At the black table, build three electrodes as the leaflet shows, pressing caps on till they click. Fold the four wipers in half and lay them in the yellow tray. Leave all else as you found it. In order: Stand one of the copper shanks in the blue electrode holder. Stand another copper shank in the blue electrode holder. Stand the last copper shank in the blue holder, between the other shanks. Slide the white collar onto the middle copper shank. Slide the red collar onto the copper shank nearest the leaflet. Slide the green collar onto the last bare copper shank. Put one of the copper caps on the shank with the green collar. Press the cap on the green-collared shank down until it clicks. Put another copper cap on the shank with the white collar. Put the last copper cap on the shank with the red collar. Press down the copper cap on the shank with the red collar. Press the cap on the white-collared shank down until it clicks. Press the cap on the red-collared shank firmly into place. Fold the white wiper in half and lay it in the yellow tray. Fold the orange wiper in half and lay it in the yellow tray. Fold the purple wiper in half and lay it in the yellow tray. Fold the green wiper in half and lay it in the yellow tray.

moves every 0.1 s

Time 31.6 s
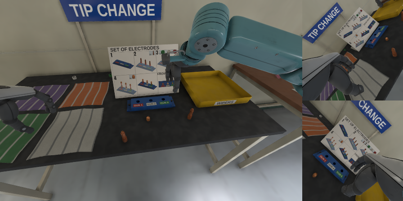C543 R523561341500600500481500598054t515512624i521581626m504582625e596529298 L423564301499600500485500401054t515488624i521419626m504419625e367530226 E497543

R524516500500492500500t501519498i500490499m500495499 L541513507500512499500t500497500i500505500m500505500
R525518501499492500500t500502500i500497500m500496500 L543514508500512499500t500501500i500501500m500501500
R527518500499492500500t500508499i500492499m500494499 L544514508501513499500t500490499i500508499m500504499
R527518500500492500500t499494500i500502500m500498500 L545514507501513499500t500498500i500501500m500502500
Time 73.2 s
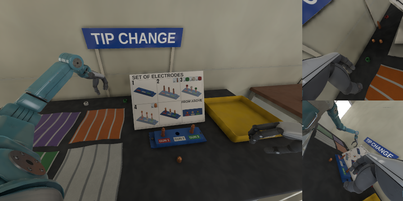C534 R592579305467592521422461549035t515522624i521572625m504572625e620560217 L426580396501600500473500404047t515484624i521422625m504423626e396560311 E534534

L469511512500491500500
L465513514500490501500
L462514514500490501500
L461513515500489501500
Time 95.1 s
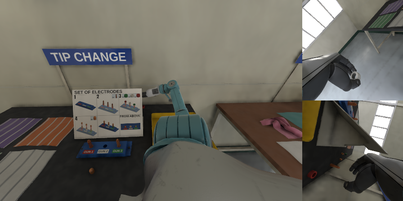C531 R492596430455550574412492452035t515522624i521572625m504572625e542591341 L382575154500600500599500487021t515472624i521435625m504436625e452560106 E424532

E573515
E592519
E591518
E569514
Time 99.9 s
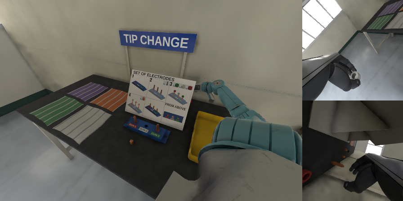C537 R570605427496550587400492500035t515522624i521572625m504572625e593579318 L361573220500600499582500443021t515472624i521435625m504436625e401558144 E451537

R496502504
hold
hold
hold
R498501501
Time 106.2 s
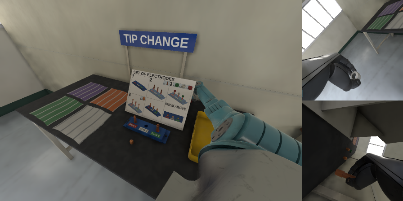C537 R549615442496550586400492500010t515534624i520558625m503559625e573579333 L361573220500600500582500443021t515472624i520435625m504436626e401558144 E451537

R504497498
R508494495
R512492491
R515490489
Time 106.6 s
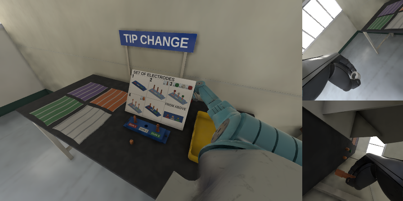C537 R552613440496550586400492499010t515534624i520558625m503559625e577579331 L361573220500600500582500443021t515472624i520435625m504436626e401558144 E451537

R518487487e524496485 Lt500488497
R521485485e526494483
R524484483e525495482
R526484482e523496481
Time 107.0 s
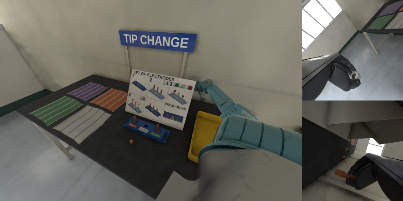C537 R561607434496550587400492500010t515534624i520558625m503559625e588577324 L361573220500600500582500443021t515472624i520435625m504436626e401558144 E451537

R527485482t500516495i500490497e520497481
R528487482e517498481
R529488482e516498482
R530488482e514498483
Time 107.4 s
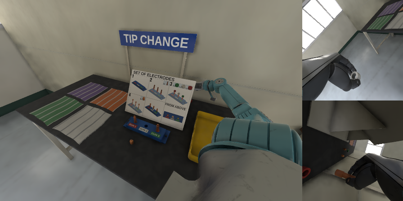C537 R573601426496550587400492500010t515534624i521558625m503559625e596576317 L361573220500600500582500443021t515472624i520435625m504436626e401558144 E451537

R530488482e512499483
R529489482e511498484
R526490483e510498486
R523491486e508497488
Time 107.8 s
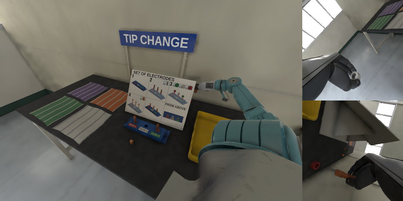C537 R586596419496550587400492499010t515534624i521558625m503559625e601575310 L361573220500600500582500443021t515472624i520435625m504436626e401558144 E451537

R519493489
R515494491
R512495493
R508497494
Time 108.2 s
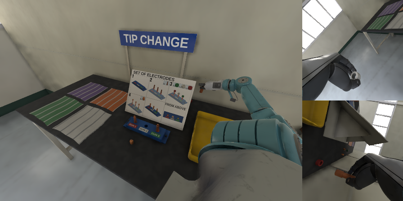C537 R592594414495550587400492499010t515534624i521558625m503559625e603574307 L361573220500600500582500443021t515472624i520435625m504436626e401558144 E451537

R505498497
hold
hold
hold
B500501498
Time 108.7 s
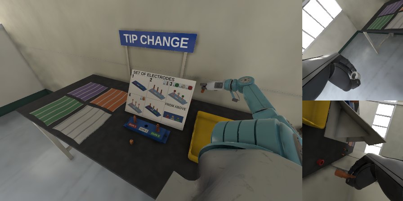C537 R594593414496550587400492500010t515534624i521558625m503559625e603574307 L361573220500600500582500443021t515472624i520435625m504436626e401558144 E451537

B502504491
B504508481
B505513471
B507517463
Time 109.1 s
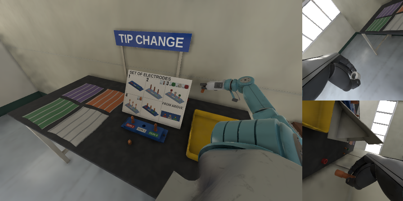C537 R594593414496550586400492500010t515534624i521558625m503559625e603574306 L361573220500600499582500443021t515472624i520435625m504436626e401558144 E451537

B509521454
R499500500 B511524446
B512526440
B513528434
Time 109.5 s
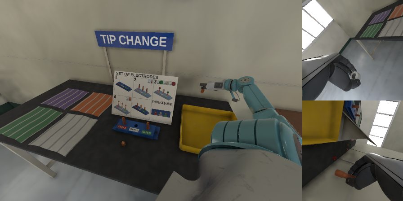C537 R594593414496550587400492499010t515534624i521558625m503559625e603574307 L361573220500600499582500443021t515472624i520435625m504436626e401558144 E451537

B514531429
B515532426
B516533424
B517534422
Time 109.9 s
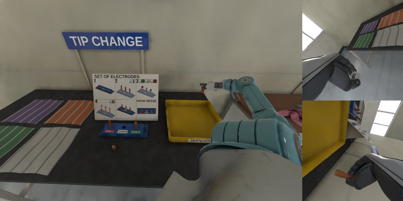C537 R594593414496550587400492499010t515534624i521558625m503559625e603574307 L361573220500600499582499443021t515472624i520435625m504436626e401558145 E451537

B517534422
B516533423
B515532426
B514530430
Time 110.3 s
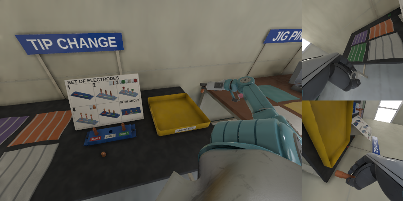C537 R594593414496550587400492499009t515534624i521558625m503559625e604574303 L361573220500600499582499443021t515472624i520435625m504436626e397558147 E451537

B513528435
B512526441
Rt500515495m501493497 B510523448
B508519456
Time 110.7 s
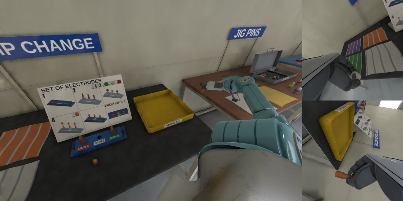C537 R594593414496550587400492499009t515535624i521557625m503560625e603574307 L361573220500600499582499443021t515472624i520435625m504436626e401558144 E451537

B507515464
B505512473
B503508483
B501503492
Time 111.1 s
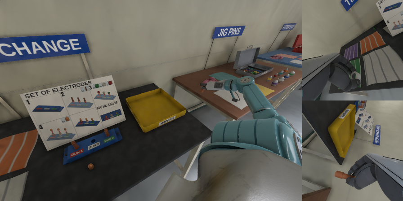C537 R594593414496550587400492499009t515535624i521557625m504560625e603574307 L361573220500600499582499443021t515472624i520435625m504436626e401558144 E451537

hold
hold
hold
hold
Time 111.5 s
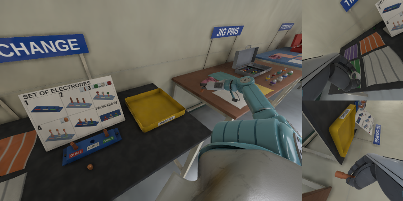C537 R594593414496550587400492500009t515535624i521557625m504560626e603574307 L361573220500600500582500443021t515472624i520435625m504436626e401558144 E451537

E506500
E527504
E558509
E589514
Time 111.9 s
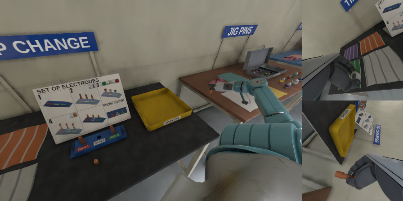C538 R612593404505550587401492510009t515535624i521557625m504560625e610574296 L361573234500600500576500435021t515472624i520435625m504436626e392558155 E457538

E608517
E608517
E589514
E555508
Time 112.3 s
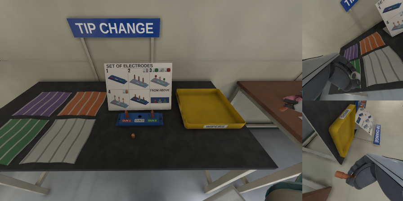C542 R672592346539550578413492548009t515535624i521557625m504560625e628573248 L374571291500600500543500410021t515472624i520435625m504436626e372556206 E481542

hold
hold
hold
hold
hold
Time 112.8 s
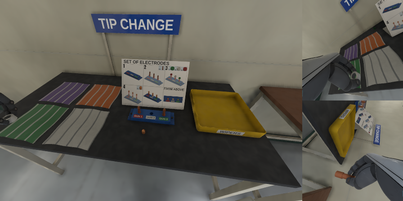C543 R686591322549550572420492560009t515535624i521557625m504560625e629573231 L383571308500600500531500405021t515472624i520435625m504436626e369556224 E488543

hold
R494499504500499500500 L502501502500501500500
R488499510500498500500 L505502503500503500500
R482499515500496500500 L507503505500504500500
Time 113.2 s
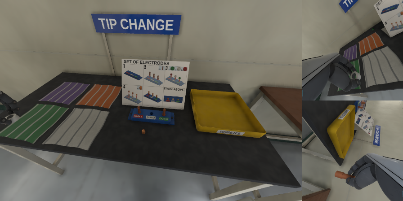C543 R683591325547550572419492558009t515535624i521557625m504560625e629573231 L385572309500600499528500404021t515472624i520435625m504436626e370557225 E488543

R478499518500495500500 L509503506500505500500
R473498522500494500500 L512504508500506500500
R469498526500493500500 L513505509500506500500
R465498529501493500500i500493497m501492496e502499508 L515506510500507500500
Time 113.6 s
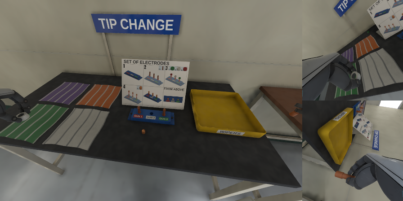C543 R670591335541550576414492551009t515535624i521557625m504560625e628574233 L390573312500600499520499402021t515472624i520435625m504436626e371560229 E488543

R462498531501492500500 L516506511500508500500
R461498532500492500500 L516507511500508500500
R462498532500492500500 L516507511500508500500
R462498532500492500500 L516506511501508500500
